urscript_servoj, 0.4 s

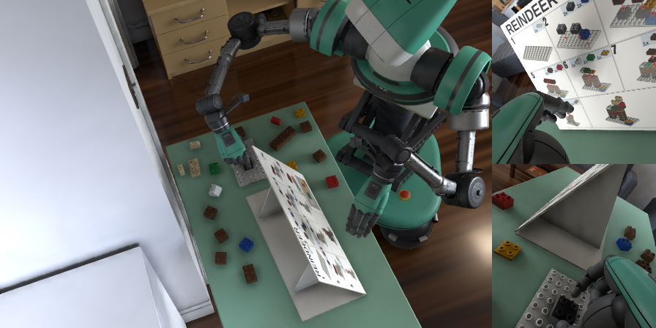R joints 62 69 -43 99 107 -69 -35, 527 -260 42, -16 15 -98, 54 84 4, 20, tips 16 24 124, 14 72 125, 7 44 64, -10 42 56, -22 42 52. L joints 61 27 -23 123 29 -114 36, 544 155 151, 0 0 -100, -100 0 0, 96, tips 15 12 123, 21 -106 124, 4 -106 125, -13 -107 122, -28 -104 102. Torso joints 105. Base. Camera 1229 416 1546, -39 -37 -84, -59 80 -8
servoj([1.0826, 1.2006, -0.7464, 1.7313, 1.8759, -1.2032, -0.6176]) # right
rq_move(203) # right
set_thumb([0.016, 0.024, 0.124]) # right
set_index([0.014, 0.072, 0.125]) # right
set_middle([0.007, 0.044, 0.064]) # right
set_ring([-0.010, 0.042, 0.056]) # right
set_little([-0.022, 0.042, 0.052]) # right
servoj([1.0622, 0.4666, -0.4030, 2.1552, 0.5118, -1.9942, 0.6348]) # left
rq_move(0) # left
set_thumb([0.015, 0.012, 0.123]) # left
set_index([0.021, -0.106, 0.124]) # left
set_middle([0.004, -0.106, 0.125]) # left
set_ring([-0.013, -0.107, 0.122]) # left
set_little([-0.028, -0.104, 0.102]) # left
set_torso([0.105])
set_base([0.000, 0.000, 0.0000])

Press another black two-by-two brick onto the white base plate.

servoj([1.0911, 1.2012, -0.7414, 1.7331, 1.8785, -1.2140, -0.6103]) # right
rq_move(199) # right
set_thumb([0.016, 0.021, 0.124]) # right
set_index([0.014, 0.071, 0.125]) # right
set_middle([0.007, 0.043, 0.073]) # right
set_ring([-0.010, 0.040, 0.063]) # right
set_little([-0.021, 0.040, 0.058]) # right
servoj([1.0605, 0.4672, -0.4035, 2.1549, 0.5113, -1.9927, 0.6348]) # left
set_base([0.000, 0.000, -0.0004])
